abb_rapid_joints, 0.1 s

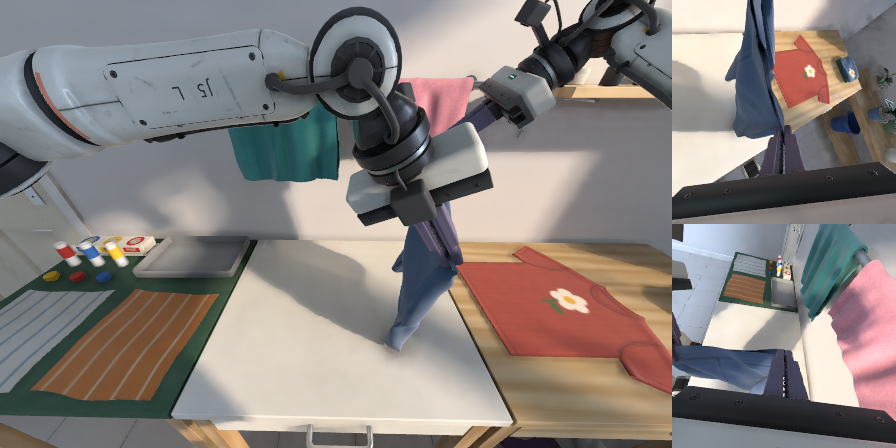R joints 106 39 -72 56 -61 90 -56, 603 -188 1190, 22 66 -72, 97 -17 15, 3. L joints 115 12 -86 96 -71 61 73, 395 -157 1109, 12 -56 -82, -29 -81 51, 4. Torso joints 325. Base. Head 0 33. Camera 159 0 1314, 84 0 -55, 0 -100 0
T_ROB_R: MoveAbsJ [106.3,38.6,-72.2,56.2,-61.1,90.0,-56.2], vmax, fine, tool0;
T_ROB_R: g_MoveTo 3.1;
T_ROB_L: MoveAbsJ [115.0,11.6,-85.8,96.1,-70.5,61.4,73.4], vmax, fine, tool0;
T_ROB_L: g_MoveTo 4.2;
Set_torso [324.7];
Set_base [0.0,0.0,0.0];
Set_head [0.0,33.1];

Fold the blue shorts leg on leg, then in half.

T_ROB_R: MoveAbsJ [105.2,38.4,-71.8,52.6,-60.8,91.7,-62.1], vmax, fine, tool0;
T_ROB_R: g_MoveTo 2.1;
T_ROB_L: MoveAbsJ [115.2,7.9,-85.0,90.6,-67.9,62.8,75.3], vmax, fine, tool0;
T_ROB_L: g_MoveTo 6.2;
Set_head [0.0,33.2];
